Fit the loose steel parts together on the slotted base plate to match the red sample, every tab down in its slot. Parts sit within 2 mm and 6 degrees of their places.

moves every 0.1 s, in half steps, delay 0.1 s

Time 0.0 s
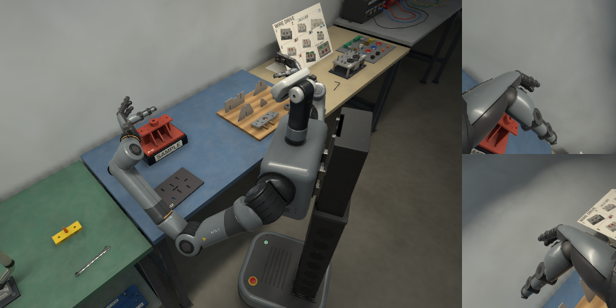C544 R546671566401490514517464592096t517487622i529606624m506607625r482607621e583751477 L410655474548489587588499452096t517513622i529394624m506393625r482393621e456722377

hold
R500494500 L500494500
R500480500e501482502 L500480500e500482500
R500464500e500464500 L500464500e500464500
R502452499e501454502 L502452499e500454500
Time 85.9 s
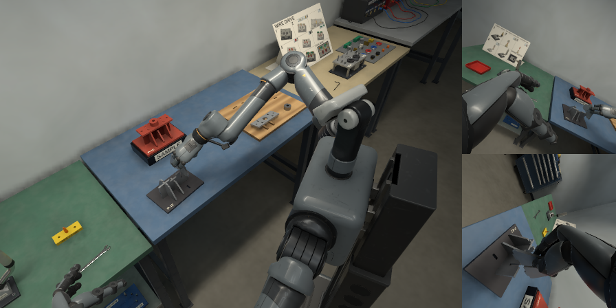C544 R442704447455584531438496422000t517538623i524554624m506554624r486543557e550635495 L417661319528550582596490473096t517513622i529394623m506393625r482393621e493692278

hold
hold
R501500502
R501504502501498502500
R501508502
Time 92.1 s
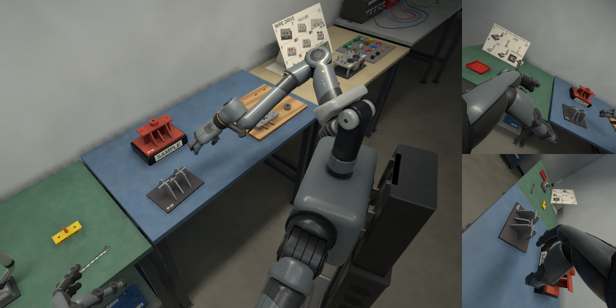C544 R464704472478591536412497452068t517505624i527588625m506589625r487540566e573635501 L417661319529550582596490473096t517513622i529394623m506393625r482393621e493693278

R564500573489536490500
R563500571488536493500
R564500573488536493500
R563498571488536493500
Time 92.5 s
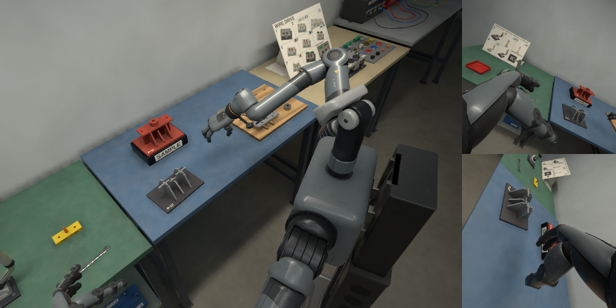C544 R478704488492595531403499477068t517504624i527589625m506589625r487540566e588636501 L417661319528550582596490473096t517513622i529394623m506393625r482393621e493693278

R561498572488536493500
R561500572487536494500
R564500573488536496500
R564498573488536496500
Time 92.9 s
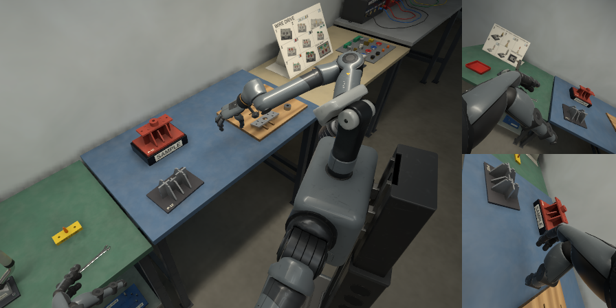C544 R492704503503597522400502504068t517504624i527589625m506589625r487540566e602639499 L417661319528550582596490473096t517513622i529394623m506393625r482393621e493693278

R564498573487536499500
R564498573487536499500
R565500575487536499500
R564500573487534502500e536518482
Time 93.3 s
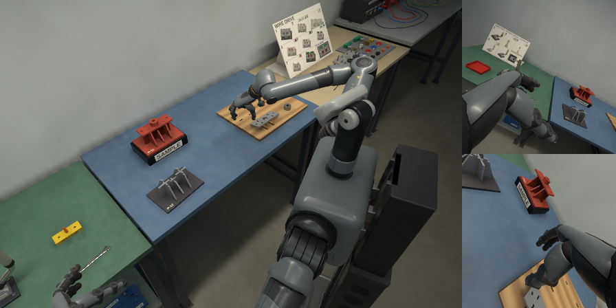C544 R506703519508599511405505530068t517504624i527589625m506589625r487540566e613642494 L417661319528550582596490473096t517513622i529394623m506393625r482393621e493693278

R565500575487536502500e536520482
R564500573488536503500
R566506572488536503500
R563514571489534505500
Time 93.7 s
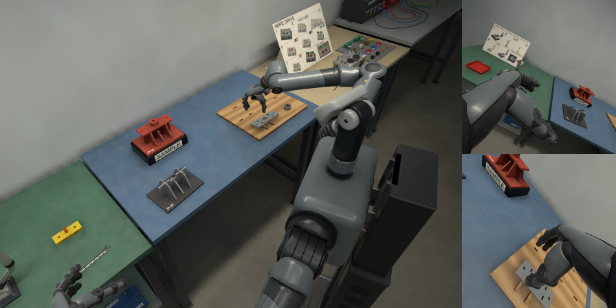C544 R520704535508600498416507553068t517504624i527589625m506589625r487540566e621646490 L417661319528550582596490473096t517513622i529394623m506393625r482393621e493693278

R554540561491528504500
R542562547492522503500
R525570527497514502500
R513568513498508501500e493502507
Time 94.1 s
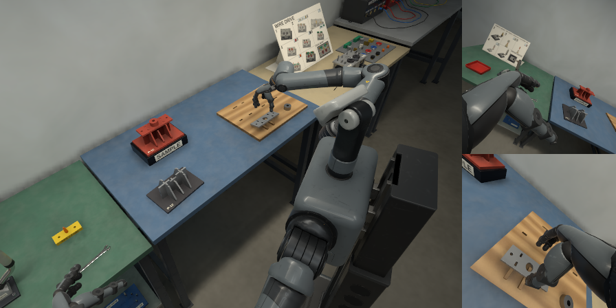C544 R530713546504599490427510568068t517504624i527589625m506589625r487540566e623646489 L417661319528550582596490473096t517513622i529394623m506393625r482393621e493693278

R506552506
R501532502
R502516499
hold
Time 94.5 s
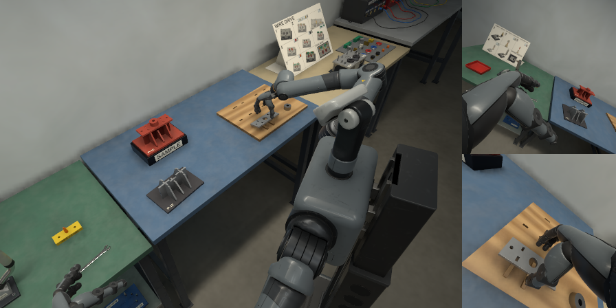C544 R531723547503599489429510569068t517504624i527589625m506589625r487540566e621646490 L417661319528550582596490473096t517513622i529394623m506393625r482393621e493692278

hold
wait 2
R497500499
hold
hold
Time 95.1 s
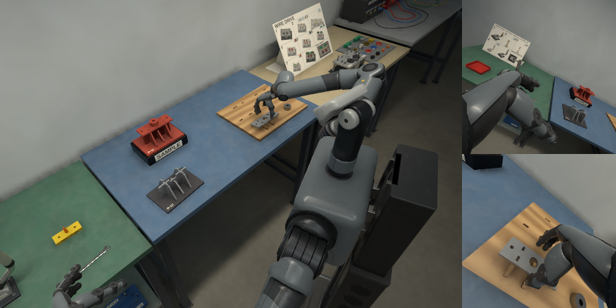C544 R531723547503599490429510569068t517504624i527589625m506589625r487540566e621646490 L417661319528550582596490473096t517513622i529394623m506393625r482393621e493692278

hold
R500506500
R501514502500502500500
R501524502
R499528503t500502500i500498500m500497500
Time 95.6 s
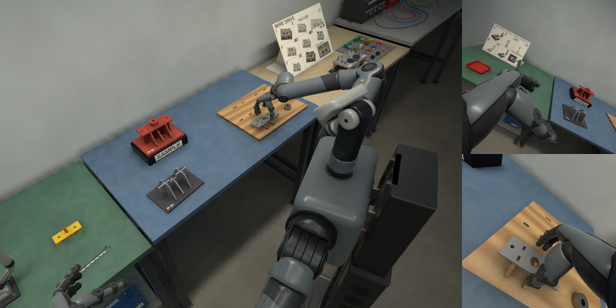C544 R531726547503599489429510570068t517504624i527589625m506589625r487540566e620646491 L417661319528550582596490473096t517513622i529394623m506393625r482393621e493692278

R499526503503500501500t500505500i500496500m500495500
R501518502m500495500
R502508499t500504500i500496500m500495500
Rt500504500i500496500m500495500
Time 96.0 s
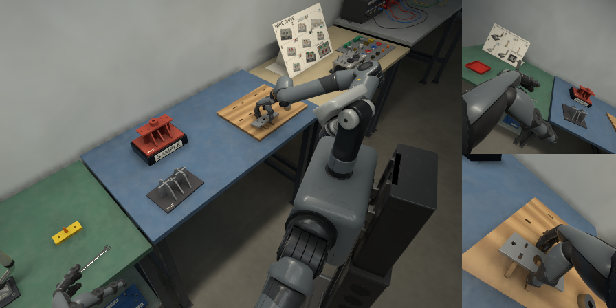C544 R531730548503600491429509570060t517508624i527585625m506585625r487540566e619645492 L417661319528550582596490473096t517513622i529394623m506393625r482393621e493692278

Rt500504500i500496500m500495500
Rt500504500i500495500m500495500
Rt500499500i500495500m500500499
Rt501507500i500497500m500496499
R500500500t502523497i499490499m500489497r500500498
Rt503539491i499483497m500482495r500500497
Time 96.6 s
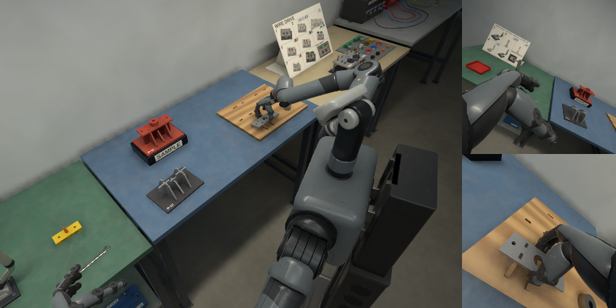C544 R531730548503600491429509570054t517510624i527580625m506581624r487540566e619645492 L417661319528550582596490473096t517513622i529394623m506393625r482393621e493692278

Rt504542488i498480496m500480494
Rt504542487i498478496m500478494r500500497
Rt504542487r500500497
Rm500478494
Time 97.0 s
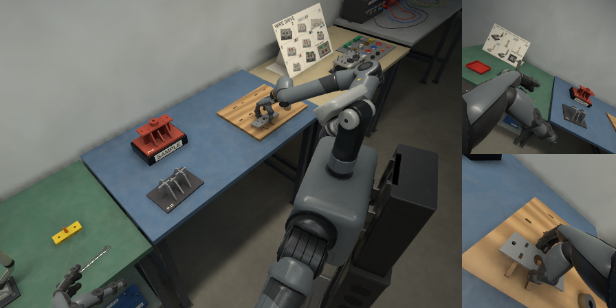C544 R531730548503599490429509570050t516513624i527579625m506580624r487540563e618645492 L417661319528550582596490473096t517513622i529394623m506393625r482393621e493692278

R501496502r500500497
R501492502
R498482501
R499472498500500500500i498478495m500477493r500501498
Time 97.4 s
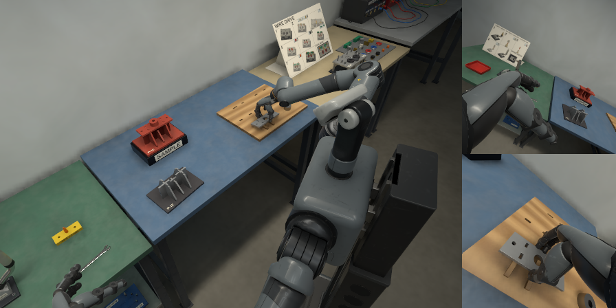C544 R531730548503599490429509570050t516514624i527579625m506580625r487540559e619645492 L417661319528550582596490473096t517513622i529394623m506393625r482393621e493692278

R499468498
R499468498
R499474498t505542487r500501499
R500484500
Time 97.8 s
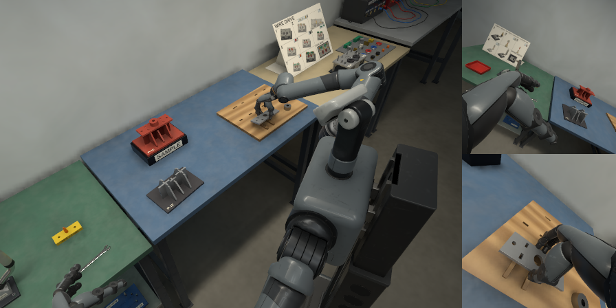C544 R531725548503599490429509570050t516514624i526579625m506580625r487541558e620645491 L417661319528550582596490473096t517513622i529394623m506393625r482393621e493692278

R500490500
hold
hold
hold
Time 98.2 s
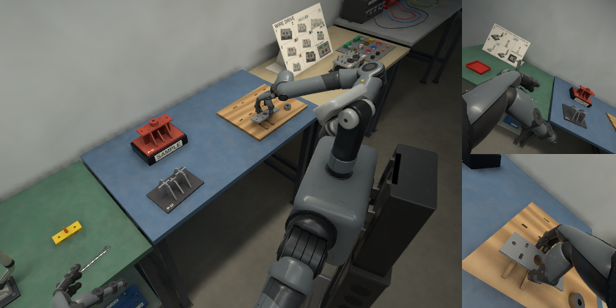C544 R531723548503599490429509570050t516514624i526579625m506580625r487542557e621645490 L417661319528550582596490473096t517513622i529394623m506393625r482393621e493692278

hold
R499486498
R499474498
R497454495
R492436491
R481426481
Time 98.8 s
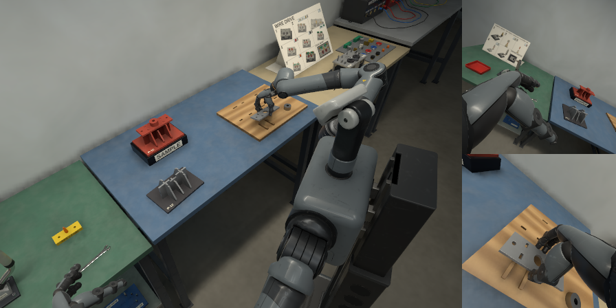C544 R531718548503599490429509570050t516514624i526579625m506580625r487542557e622646489 L417661319528550582596490473096t517513622i529394623m506393625r482393621e493692278

R471426471503500501500
R457436456t506542487r500501499
R444448443503500501500
R434468431503498501500
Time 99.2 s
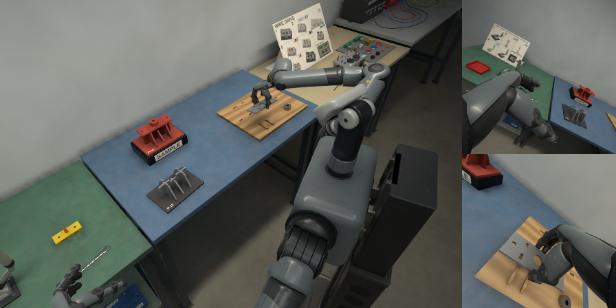C544 R525704542502600491429508570050t516513624i526579625m506580625r486542557e623645489 L417661319528550582596490473096t517513622i529394623m506393625r482393621e493692278

R428484425503498501500
R425492422503498501500
R424494423504500502500
R424498423504500502500
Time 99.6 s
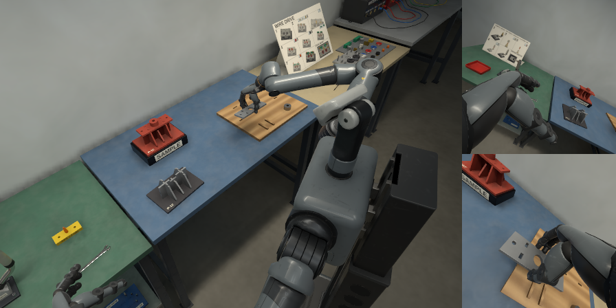C544 R510700526502600494429506570050t517513624i526579625m506579625r486543556e616643493 L417661319528550582596490473096t517513622i529394623m506393625r482393621e493692278

R424498420504498502500
R424496420504498502500
R425496422
R424496423504498502500e414478518
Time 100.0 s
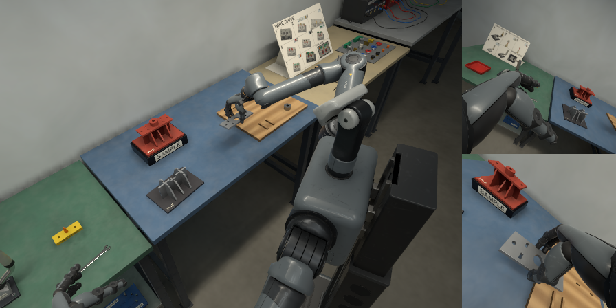C544 R493700509500600497428503569050t517513624i526579625m506579625r486543556e602639499 L417661319528550582596490473096t517513622i529394623m506393625r482393621e493692278

R424496423e407476511
R423494421504500502500e401478505
R425496422504500502500e399484499
R425496422505498504500e399486492
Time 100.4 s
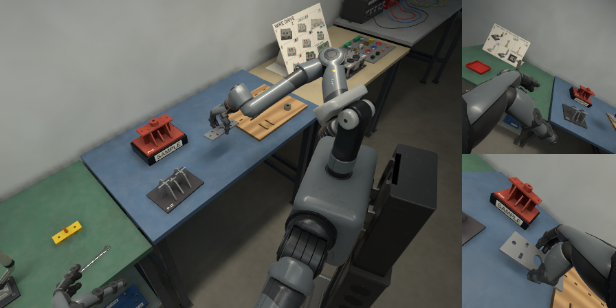C544 R477700492500600499428501569050t517513624i526579625m506579625r486543556e582635501 L417661319528550582596490473096t517513622i529394623m506393625r482393621e493693278

R425496422e395488482
R423496421504498502500e397490477
R423496421504498502500e398492468
R425498422504500502500e403496461
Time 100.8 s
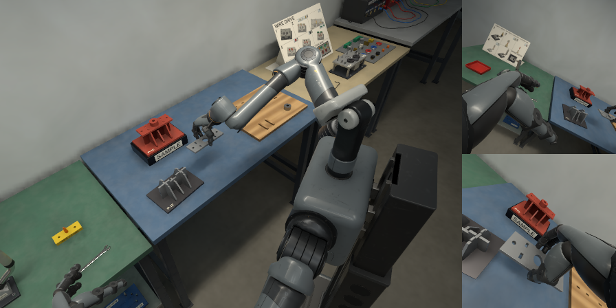C544 R460700475498600501427498568050t517513624i526579625m506579625r486543556e560632498 L417661319528550582596490473096t517513622i529394623m506393625r482393621e493692278

R425494422505500504500e406500454
R425494422e411502448
R427496424504498502500e414504441
R429506427504498502500e420512440
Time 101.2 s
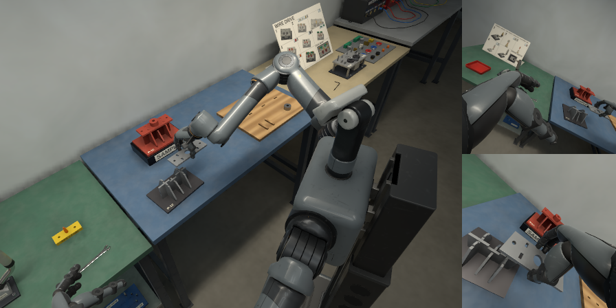C544 R444700458497600504427495568050t517513624i526579625m506579625r486543556e539632488 L417661319528550582596490473096t517513622i529394623m506393625r482393621e493693278

R436520434502498503500e429520441
R456540455e449526459
R479552478502500503500e469528477
R495544496
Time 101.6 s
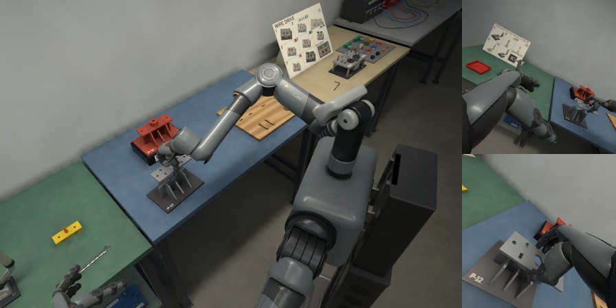C544 R430705444496600506426493567050t517513624i526579625m506579625r486543556e525636476 L417661319528550582596490473096t517513622i529394623m506393625r482393621e493693278

R501528502
R503510501
hold
hold
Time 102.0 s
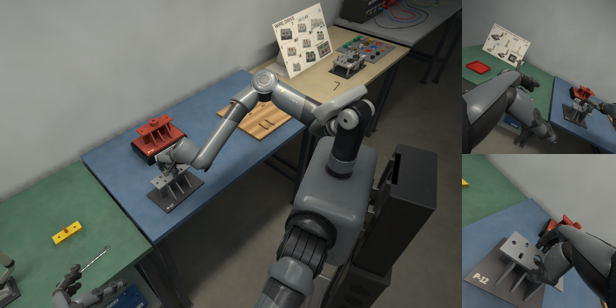C544 R429713444495600507427492567050t517513624i526579625m506579625r486543556e522640475 L417661319528550582596490473096t517513622i529394623m506393625r482393621e493692278

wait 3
R503496501
hold
hold
R503496501500498500500
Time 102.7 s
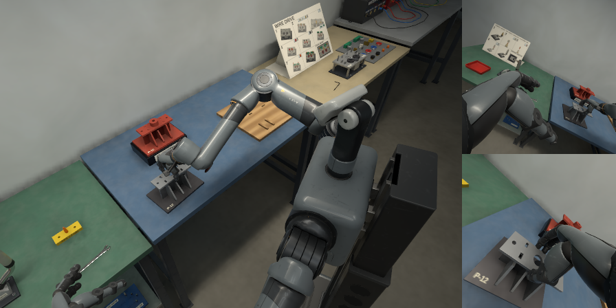C544 R429713444495600506427492567050t517513624i526579625m506579625r486543556e522640475 L417661319528550582596490473096t517513622i529394623m506393625r482393621e493693278

R503498501499498498500
R503504501499498498500
R502508499500498500500
R502510499502498499500
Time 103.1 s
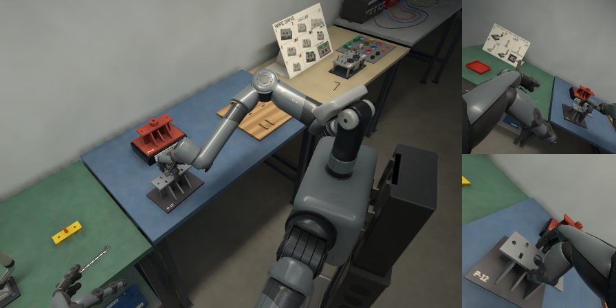C544 R430714444496600506426493566050t517513624i526579625m506579625r486543556e523640475 L417661319528550582596490473096t517513622i529394623m506393625r482393621e493693278

R500508500
R500508500
R503508501
hold
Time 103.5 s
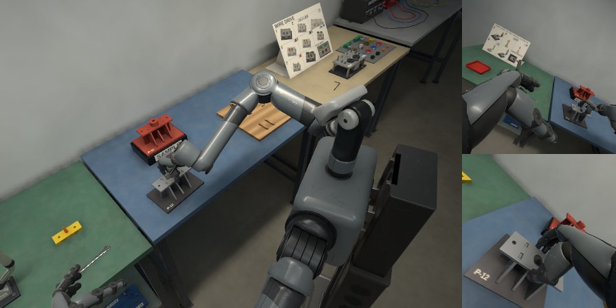C544 R430716444496600507425493566050t517513624i526579625m506579625r486543556e522642475 L417661319528550582596490473096t517513622i529394623m506393625r482393621e493693278

hold
R502502499t501523496i499489498m500489497
Rt500499500i500499500m500499500
Ri500501500m500501500
Rt500499500i500501500m500501500
Rt500499500i500502500m500502500
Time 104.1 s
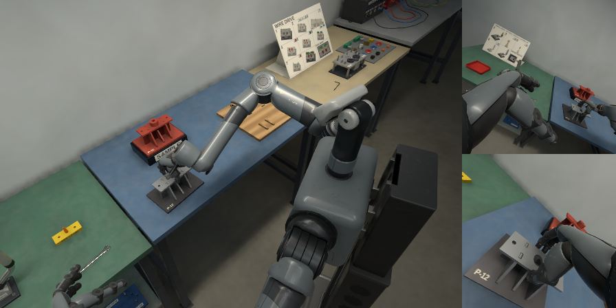C544 R430716444496600507425493566053t517511624i527581625m506581625r486543556e522642475 L417661319528550582596490473096t517513622i529394623m506393625r482393621e493693278

Rt500498500i500502500m500502500
Rt500492499i501508500m500508500r500498504
Ri501510500m500510500r500497506
Rt500495500i501507500m500507500r500498507
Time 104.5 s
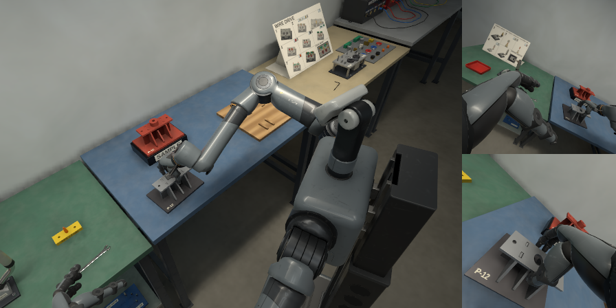C544 R430717444496600507425493566064t517506623i527587625m506587625r487542558e522642475 L417661319528550582596490473096t517513622i529394623m506393625r482393621e493693278

Ri500501500m500501500r500499506
Rt500501501i500498500m500498500r500500504
Rt500501500r500500503
Rt500501500
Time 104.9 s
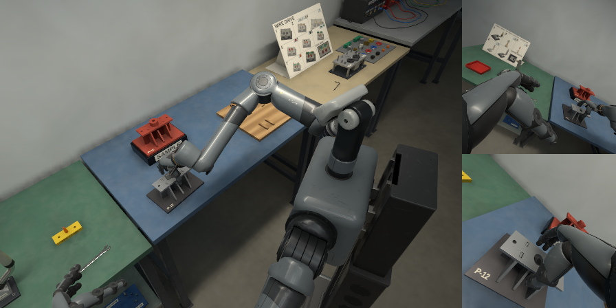C544 R430717444496600507425493566070t517504624i527590625m506590625r487540566e522642475 L417661319528550582596490473096t517513622i529394623m506393625r482393621e493693278

Ri500499500
R500494500
R500484500
R501468502
R501448502e513470501
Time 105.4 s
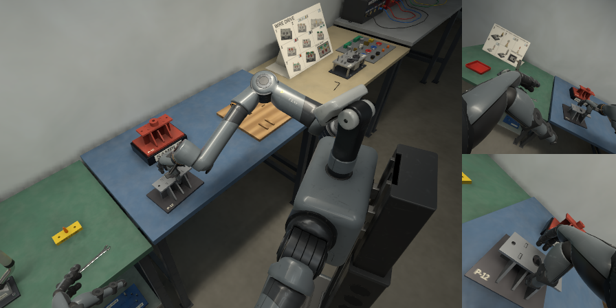C544 R430715444496600507425493566069t517504624i527589625m506589625r487540566e522642475 L417661319528550582596490473096t517513622i529394623m506393625r482393621e493693278

R509436511500498500500t500505500i500495500m500495500e522462507
R524436522
R544450543501496497500i500495500m500495500
R565472560502494496500t500504500i500496500m500495500
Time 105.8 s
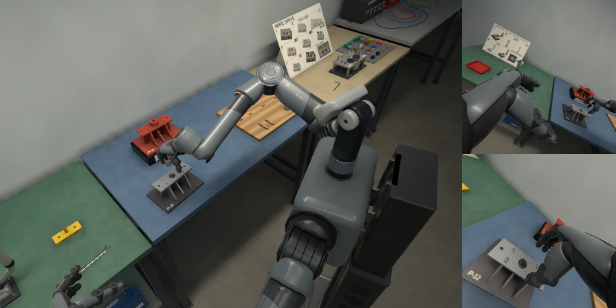C544 R433702447496600507424493565060t517508624i527585625m506585625r487540566e527635478 L417661319528550582596490473096t517513622i529394623m506393625r482393621e493693278

R577490571504494495500t500500499i500499500m500499500e576482555
R580500575504494495500t500510500i500495500m500495499r500500499e583484551
R578500573503492493500t500501500i500499500m500499500r500500501
R578500573503492493500t500508500i500496500m500495499r500500499
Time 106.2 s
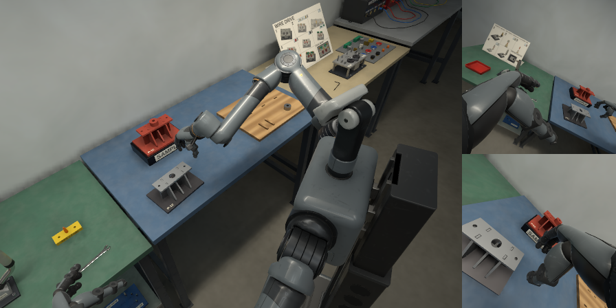C544 R449700462498600509421493561051t517513623i527581625m506581624r487540566e543631490 L417661319529550582596490473096t517513622i529394623m506393625r482393621e493692278

R578500573504494495500t500498500i500501500m500501500r500500501
R580502575504494495500
R581500574503494493500e601506523
R580500572503494493500e602508514
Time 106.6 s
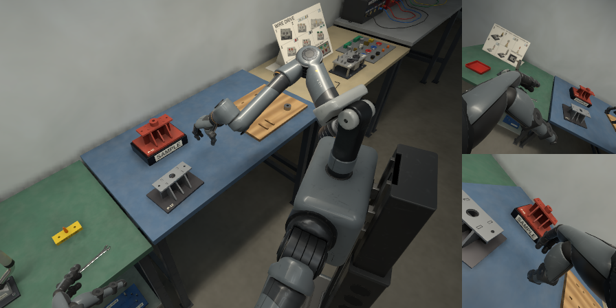C544 R466700479501599512418494556051t517513624i527581625m506581624r487540567e564632499 L417661319529550582596490473096t517513622i529394623m506393625r482393621e493693278

R577498571504492495500e603514507
R578500573504492495500e603520500
R578500573504494495500
R580502575504494495500
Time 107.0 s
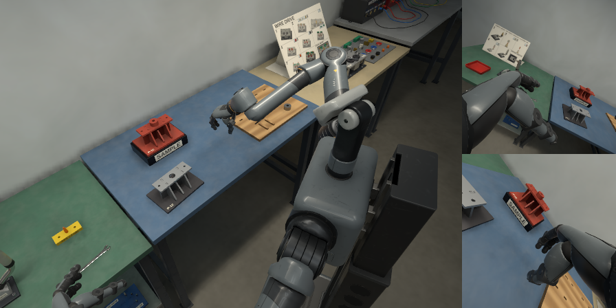C544 R483699495504599515414495552052t517513624i527581625m506581624r487540567e587635501 L417661319529550582596490473096t517513622i529394623m506393625r482393621e493693278

R578502573504494495500
R578500573505492497500
R578500573505492497500
R578498573504494495500
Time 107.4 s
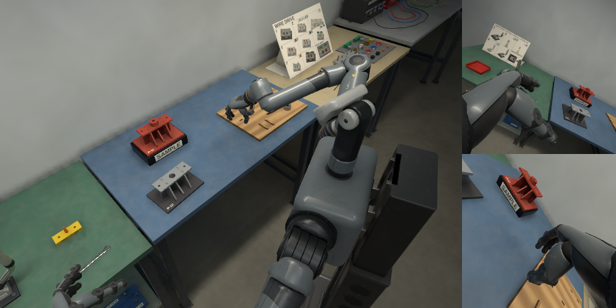C544 R500700511505598519412496547052t517513624i527581625m506581624r487540567e608641497 L417661319529550582596490473096t517513622i529394623m506393625r482393621e493693278

R580500575504494495500
R578500573505494497500e560526461
R578500573505494497500e556528461
R578500573504492495500
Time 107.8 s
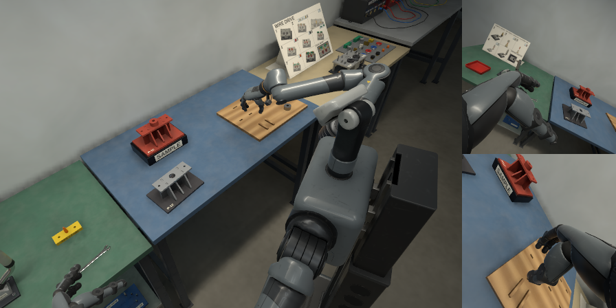C544 R517700527507597523410496543052t517513624i527581625m506581624r487540567e623646488 L417661319529550582596490473096t517513622i529394623m506393625r482393621e493692278

R578500573504492495500
R577500574505492497500
R580500575505494497500e526514474
R580500575505494497500e519516481
